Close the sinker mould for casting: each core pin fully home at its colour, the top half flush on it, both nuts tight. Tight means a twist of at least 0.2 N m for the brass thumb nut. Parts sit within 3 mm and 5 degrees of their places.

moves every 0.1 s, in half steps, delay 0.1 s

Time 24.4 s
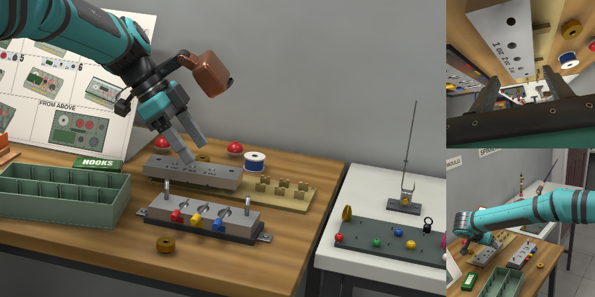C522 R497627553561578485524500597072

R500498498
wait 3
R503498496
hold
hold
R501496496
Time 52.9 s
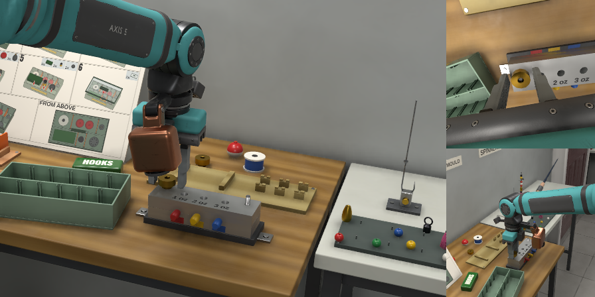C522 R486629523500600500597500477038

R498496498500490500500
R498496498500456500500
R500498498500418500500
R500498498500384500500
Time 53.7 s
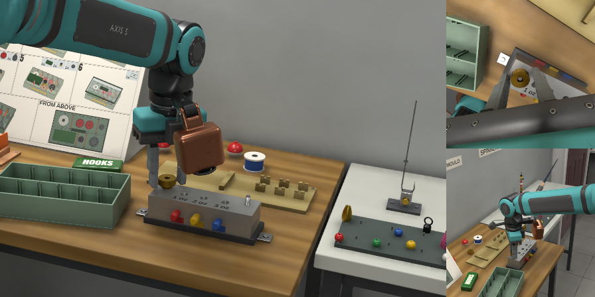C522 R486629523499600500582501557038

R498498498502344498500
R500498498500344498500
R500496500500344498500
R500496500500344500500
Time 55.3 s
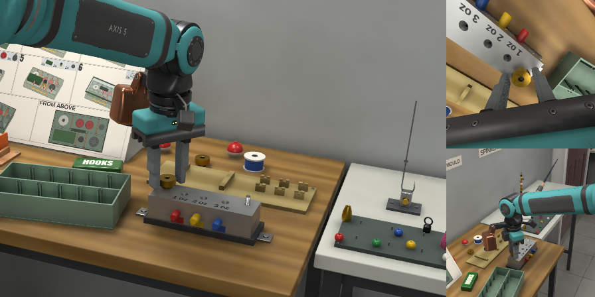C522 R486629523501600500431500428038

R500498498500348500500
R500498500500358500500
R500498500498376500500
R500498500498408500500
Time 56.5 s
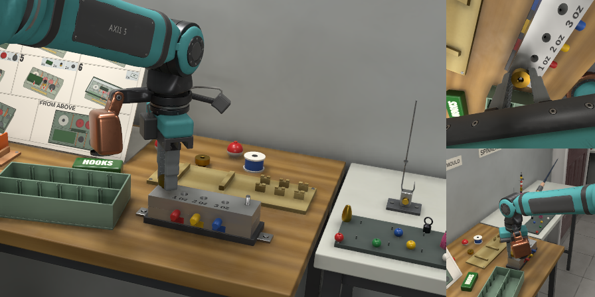C522 R486629522500600500533500405028

R498498500502640500500
R498498500500650500500
R498498500500656500500
R498498500502656500500
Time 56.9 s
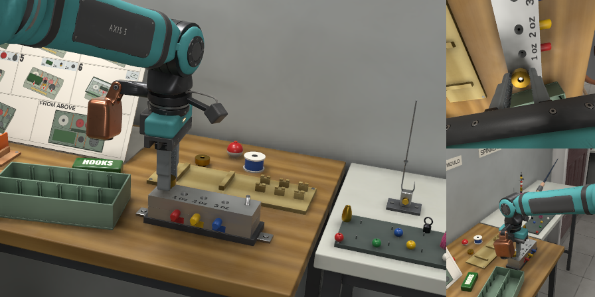C522 R486629522500600499467500406028

R498498500502658500500
R498498500502656500500
R500498502500656500500
R500498502500656498500
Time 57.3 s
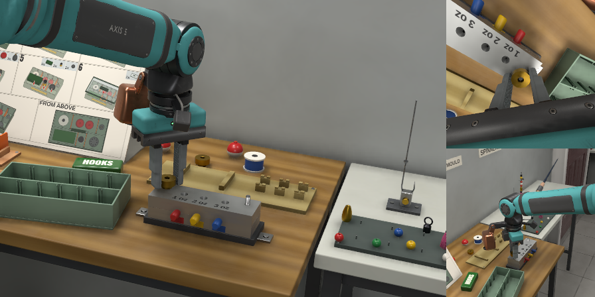C522 R486629522500600499405500470028

R500498502500658498500
R500498502502658498500
R500498502502658498500
R500498502500656498500
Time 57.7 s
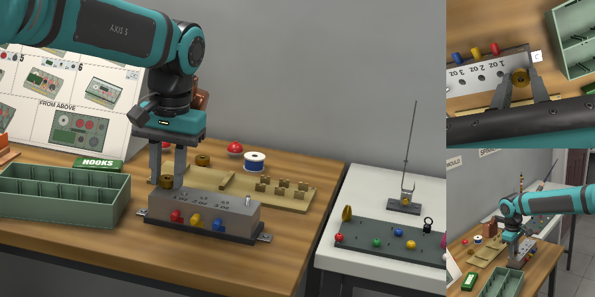C522 R486629522499600499413500550028

R500498500500656498500
R500498500500656498500
R500498500500656498500
R500498500500658498500
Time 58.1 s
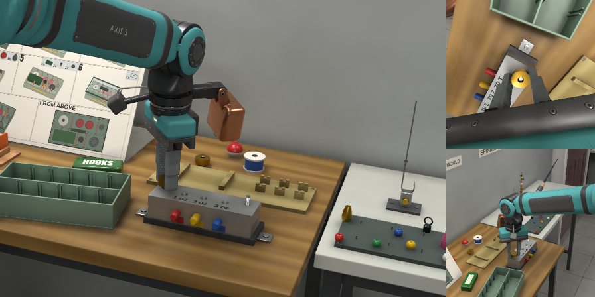C522 R485629522499600500477500597028

R500498500500658498500
R500498500498658498500
R500498500498656500500
R500498500500656500500
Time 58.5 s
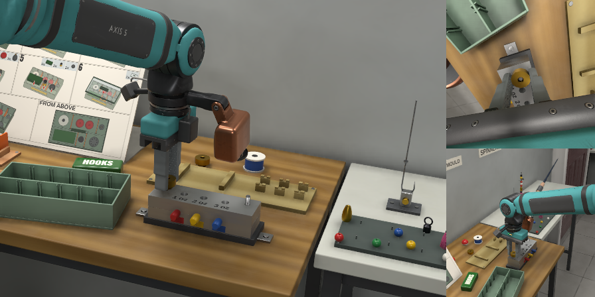C522 R485629523500600500557500582028

R500498500500656500500
R500498500500652500500
R500498500500632500500
R500498500500606500500
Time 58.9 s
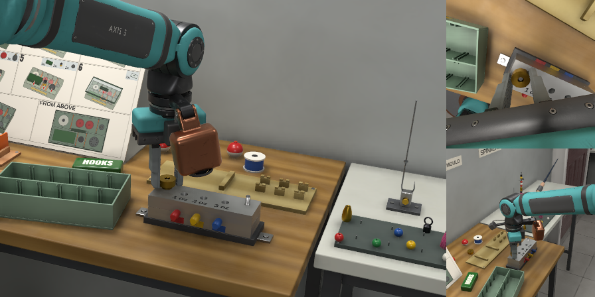C522 R486629523500600500597500525028

R500498500500568500500
R500498500500538500500
hold
hold
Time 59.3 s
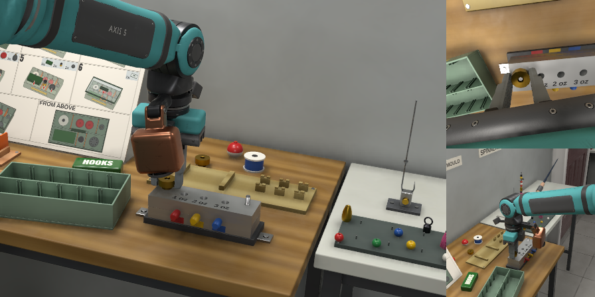C522 R486629523500600500598500479028

hold
hold
R500498500500502500509
hold
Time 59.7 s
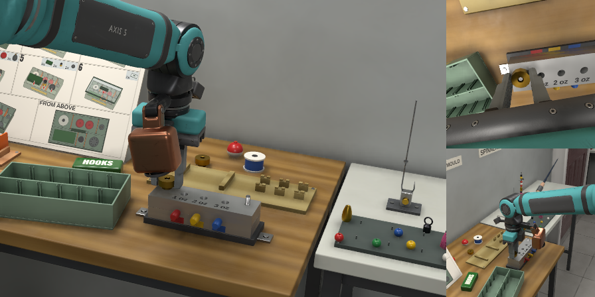C522 R486629523500600500597500478030

hold
R498496498
R498496498500492500500
R498496498500456500500
R498498498500418500500
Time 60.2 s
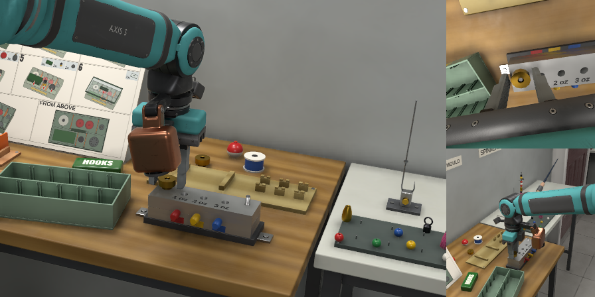C522 R486629523500600500598500479037

R498498498500382500500
R500498498500364500500
R500498498500354500500
R500498498500352500500
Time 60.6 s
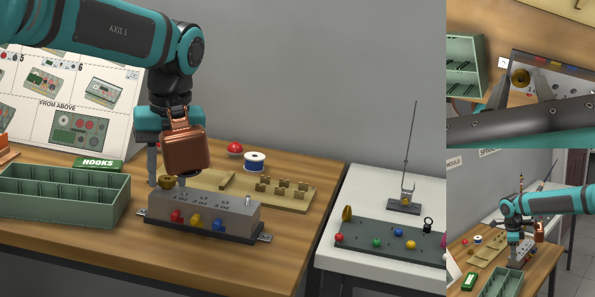C522 R486629523500600500593500537037

R498498498502350500500
R498498498502350500500
R498498498502350500500
R500498498500350498500
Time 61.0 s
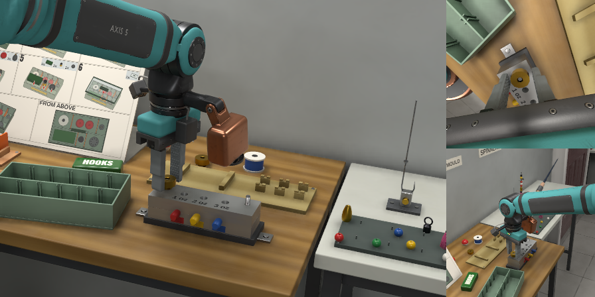C522 R486629523499600500538500593037

R500498498500350498500
R500496498500350500500
R498496498500350500500
R498496498502350500500
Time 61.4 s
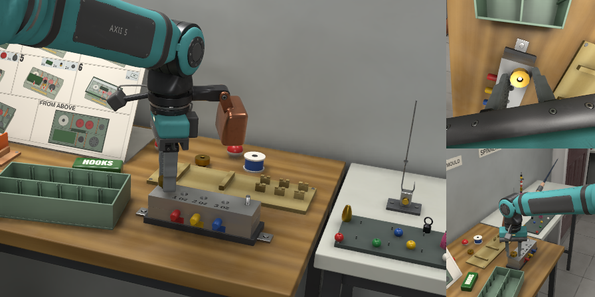C522 R486629523500600499460501591037

R498498498502350500500
R500498498502350500500
R500498498500350500500
R500498498500350500500
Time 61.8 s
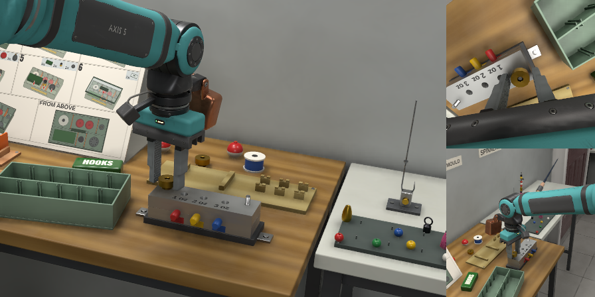C522 R486629523500600500406500534037

R500498498500350500500
R500498498500348500500
R500498500500348500500
R498498500500352500500
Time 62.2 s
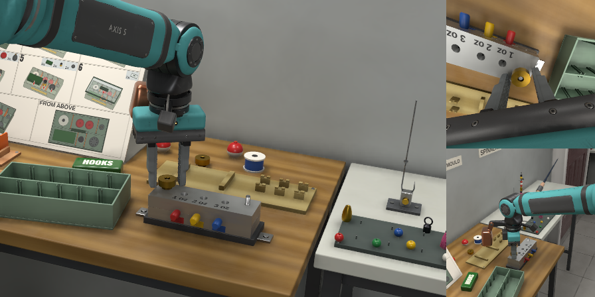C522 R486629523500600500410500456037

R498498500500360500500
R498498498500378500500
R500498498498408500500
R500498498498440500488
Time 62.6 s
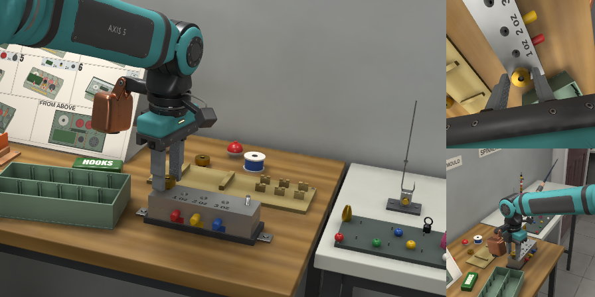C522 R486629523500600500462501407037

R500498498498468500500
hold
hold
R500498500500512500500
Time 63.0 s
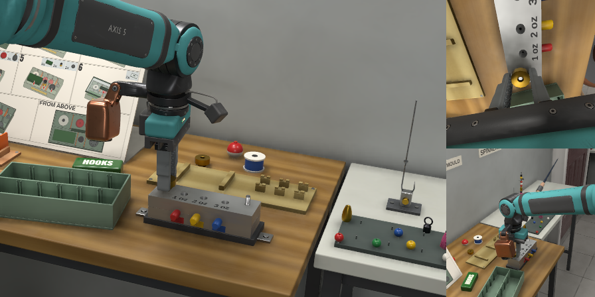C522 R486629522500600500481500402028

R500498500500548500500
R500498500502588500500
R500498500502620500500
R500498500502638500500
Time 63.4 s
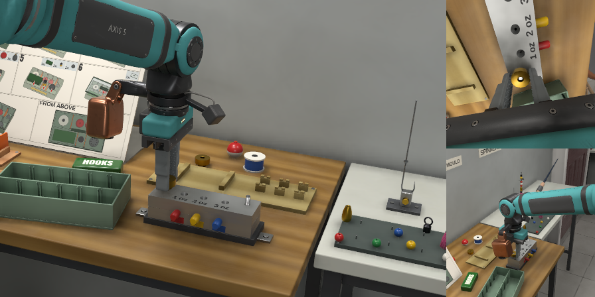C522 R486629522500600500464500407028

R500498500500646500500
R500498500500650500500
R500498500502652500500
R500498500502652500500
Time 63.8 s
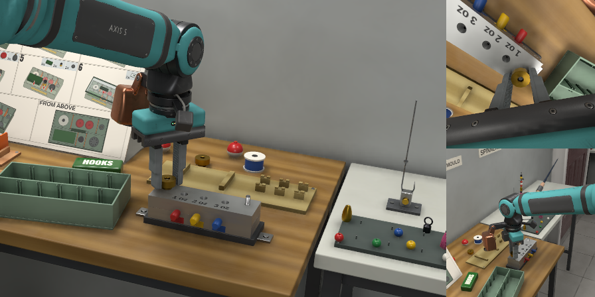C522 R486629522500600499407500464028

R500498500502652500500
R500498500500652500500
R500498500500652498500
R500498500500652498500
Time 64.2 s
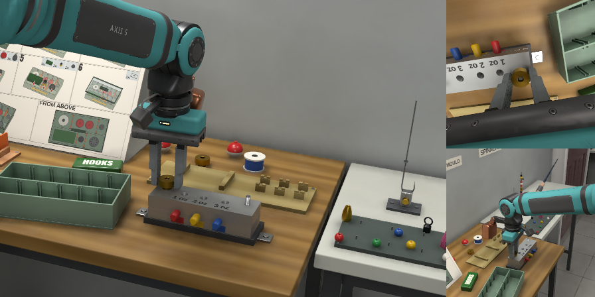C522 R486629522500600499406500534028

R500498500500652498500
R500498500500650498500
R500498500500650498500
R500498500500650498500
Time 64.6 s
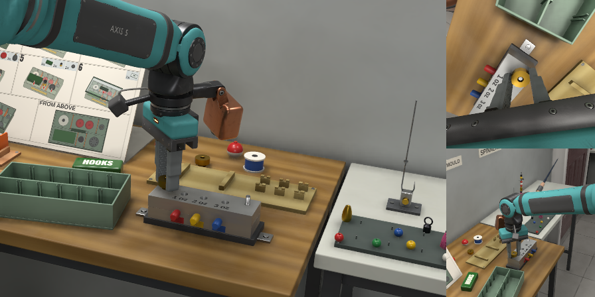C522 R486629522499600500468500595028

R500498500500652498500
R500498500500652500500
R500498500500652500500
R500498500500652500500
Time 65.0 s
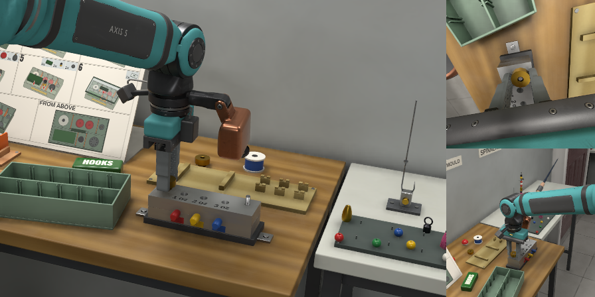C522 R486629522499600500546500589028

R500498500498650500500
R500498500498650500500
R500498500500642500500
R500498500500624500500
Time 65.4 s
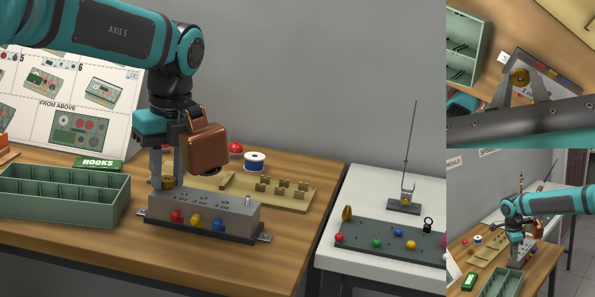C522 R486629522500600500592500538028

R500498500500596500500
R500498500500560500500
hold
hold
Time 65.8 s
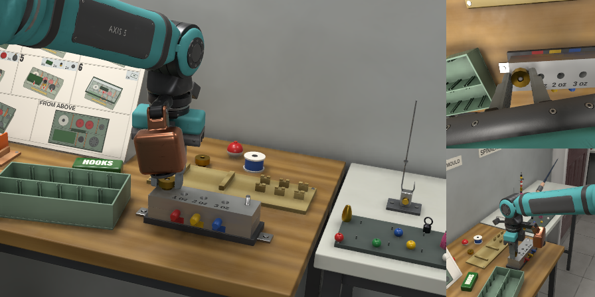C522 R486629522500600500598500480028

hold
hold
hold
R500498500500500500509
hold
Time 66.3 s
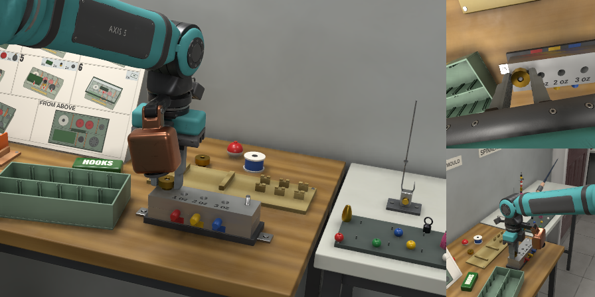C522 R486629522500600500597500477028

hold
hold
R498496498500486500500
R498496498500452500500
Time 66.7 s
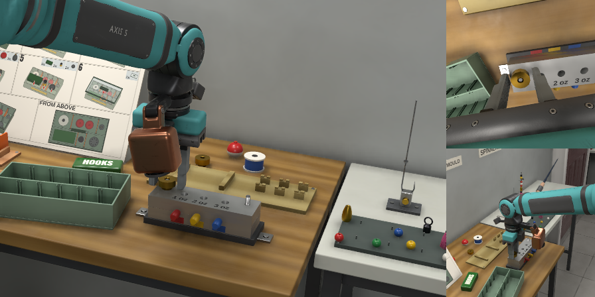C522 R486629523500600500597500477037

R498498500500414500500
R498498500500382500500
R500498500500362500500
R500498498502352500500
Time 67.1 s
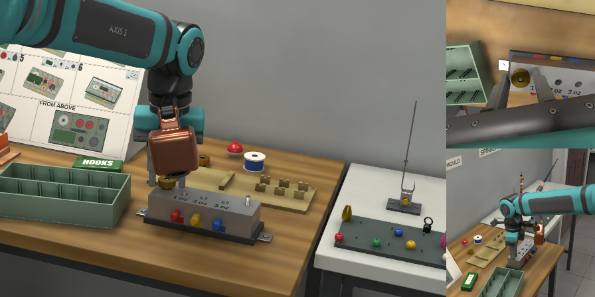C522 R486629523500600500598500521037

R500498498502346500500
R498498498502346500500
R498496498500346498500
R498496498500346498500
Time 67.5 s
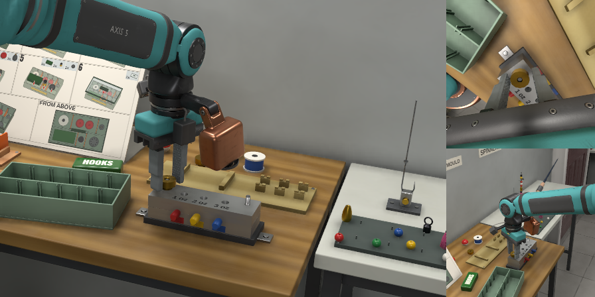C522 R486629523499600500552500586037

R498498498500344498500
R500498498500344500500
R500498498500344500500
R500498498500346500500
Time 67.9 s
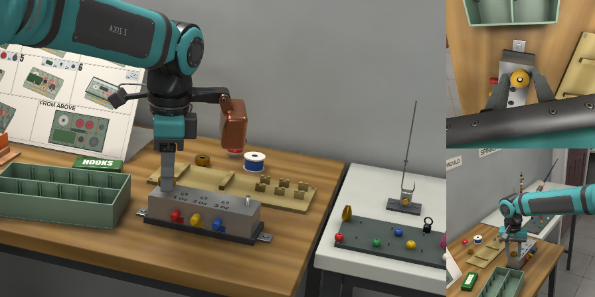C522 R486629523500600499472500596037

R500498498500346500500
R498498498500346500500
R500498498500346502500
R500498498500346502500
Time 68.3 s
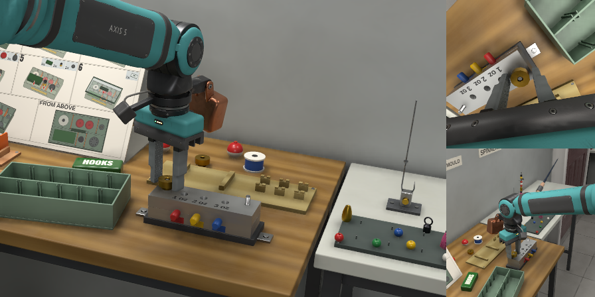C522 R486629523500600499410501544037

R500498498500346502500
R500498498502344500500
R498496498502344500500
R498496498500344500500
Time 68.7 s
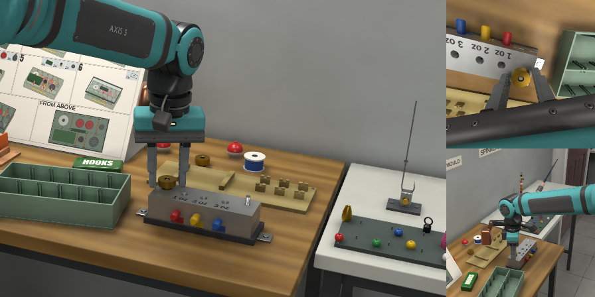C522 R486629523500600500407500464037

R498498498500346500500
R500498500500346500500
R500498498500350500500
R500498498500360500500
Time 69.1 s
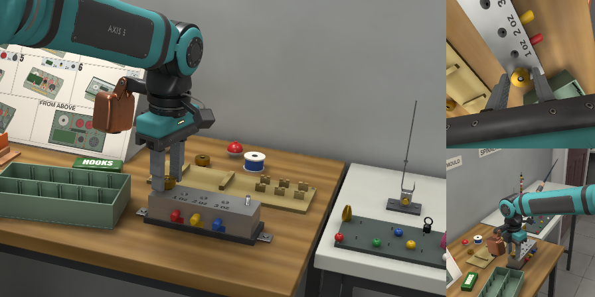C522 R486629523500600500464500407037

R498498498498380500500
R498498500498412500500
R498498500498442500486
hold
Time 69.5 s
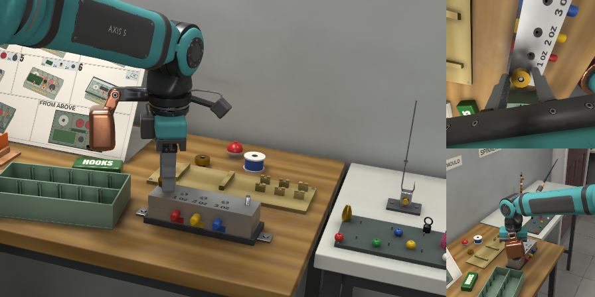C522 R486629523500600500524500403037

R500498500
hold
R500498500500514500494
R500498500500550500500
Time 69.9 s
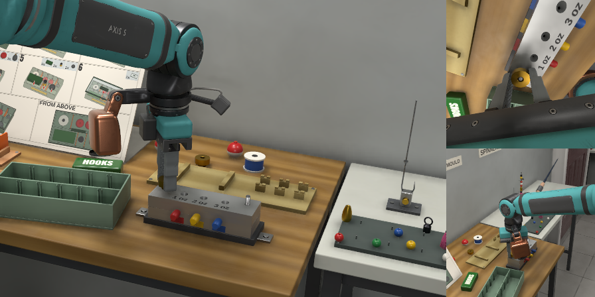C522 R486629522500600500533500406028

R500498500500590500500
R500498500502624500500
R500498500502642500500
R500498500502652500500
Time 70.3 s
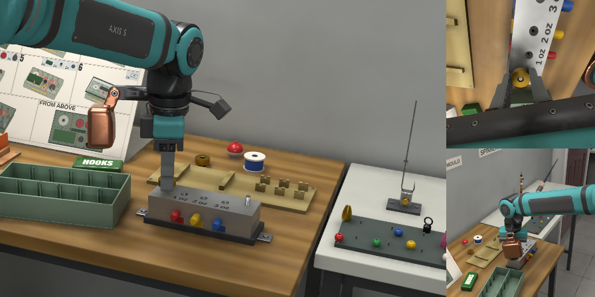C522 R486629522500600500498500400028

R500498500500656500500
R500498500500658500500
R500498500500658500500
R500498500500658500500
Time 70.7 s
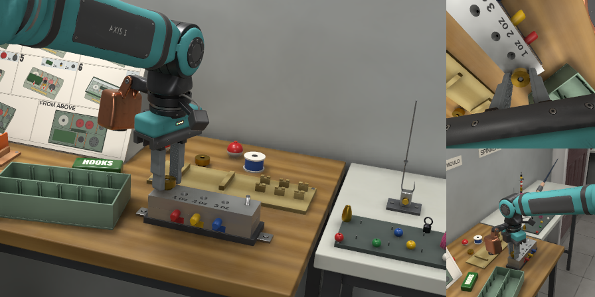C522 R486629522500600499420500440028

R500498500500658500500
R500498500500658500500
R500498500500658500500
R500498500500658500500
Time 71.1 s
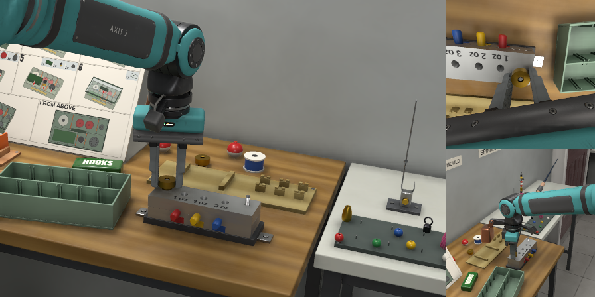C522 R486629522500600500402500519028

R500498500500658500500
R500498500500658500500
R500498500500658500500
R500498500500658500500
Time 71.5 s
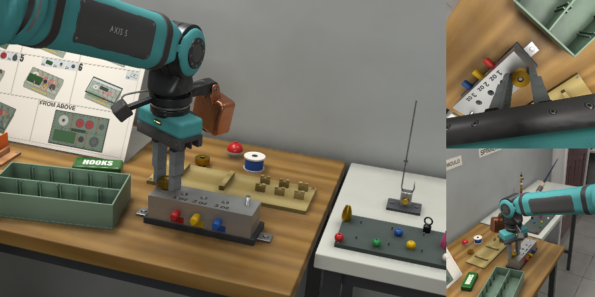C522 R486630522499600500448500585028

R500498500500658500500
R500498500500646500500
R500498500500626500500
R500498500500592500500
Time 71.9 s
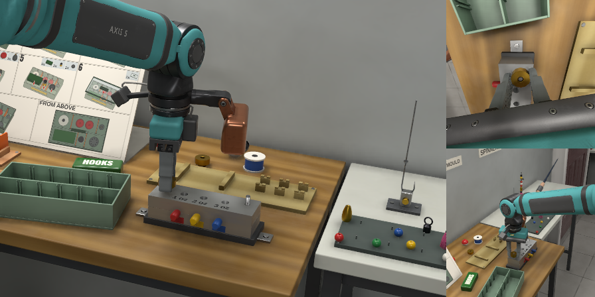C522 R486630522500600500517500599028

R500498500500556500500
hold
hold
hold
